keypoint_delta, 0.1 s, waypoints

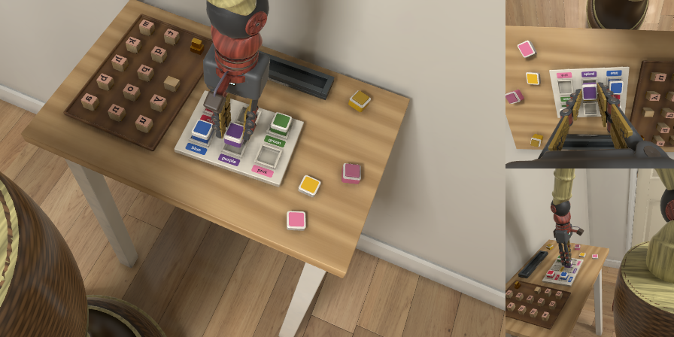R -1 767 525, 0 100 0, -94 0 34, 32. Base. Camera 849, 3 87 50, 100 -4 0

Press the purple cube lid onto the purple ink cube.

R500501501490499504512499496 B500500501
